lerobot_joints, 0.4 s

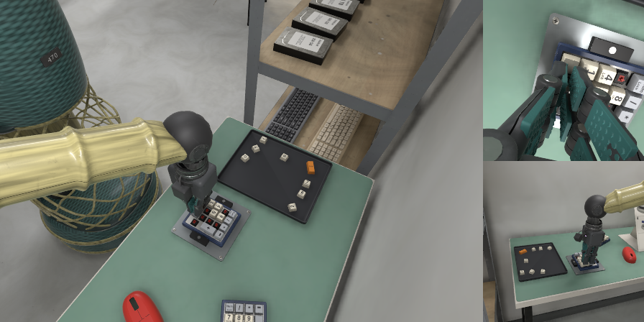R joints 116 40 55 109 104 68 -24, 707 -165 50, 0 0 -100, 99 -11 0, 6. Torso joints 542. Camera 905 -425 658, -21 55 -81, 92 40 3
{"j1.pos": 116.0, "j2.pos": 40.4, "j3.pos": 55.0, "j4.pos": 109.1, "j5.pos": 103.9, "j6.pos": 67.9, "j7.pos": -23.5, "grip.pos": 5, "t1.pos": 541.5}

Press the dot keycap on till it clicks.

{"j1.pos": 115.8, "j2.pos": 40.5, "j3.pos": 55.0, "j4.pos": 109.0, "j5.pos": 104.2, "j6.pos": 67.6, "j7.pos": -23.9, "grip.pos": 7, "t1.pos": 540.5}
